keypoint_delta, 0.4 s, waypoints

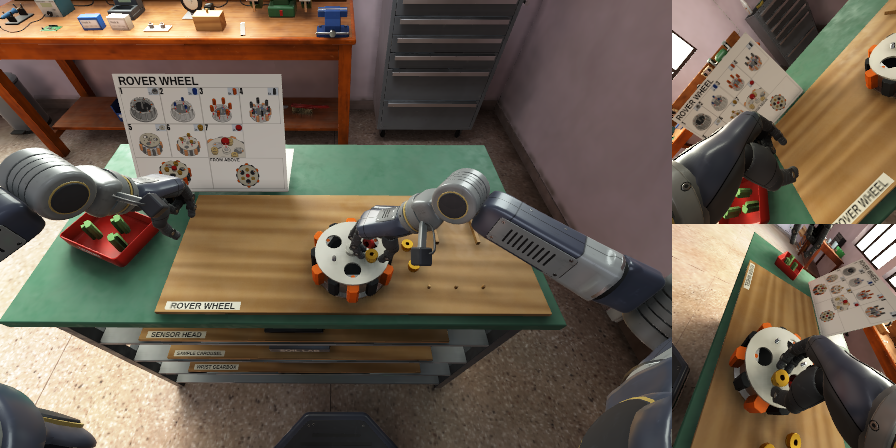R 75 542 343, 0 100 0, -92 0 38, 28, tips 16 26 124, 24 68 125, 6 69 126, -10 42 59, -22 40 54. L -294 465 366, 0 100 0, -27 0 -96, 23, tips 15 -20 125, 15 -73 126, 7 -44 74, -10 -40 66, -21 -39 60. Base. Head 0 52. Camera 639, 0 79 61, 100 0 0

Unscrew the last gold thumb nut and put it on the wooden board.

R500500501476500469522500528t500500500i500501500m500500500r500499506l500500504 L500500500501501505498501496t500500500i500500500m500501500r500500500l501500500 B500500500 E500500
